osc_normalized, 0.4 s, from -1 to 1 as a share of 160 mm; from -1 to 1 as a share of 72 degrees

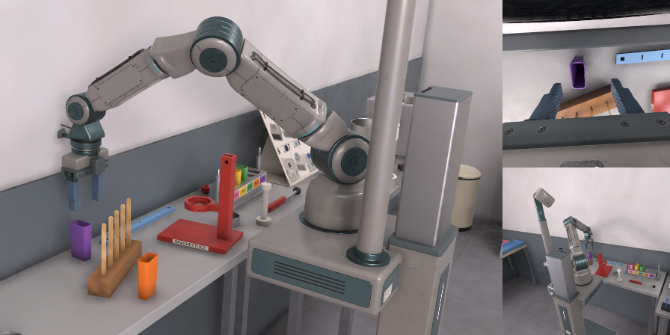R 582 266 144, 4 -1 -100, 4 -100 2, 68. Base. Camera -437 1356 701, 45 -84 -30, -87 -49 7

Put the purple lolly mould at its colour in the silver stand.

[0.009, 0.074, -0.125, 0.002, -0.006, -0.026, -0.24, 0.000, 0.000, 0.000]
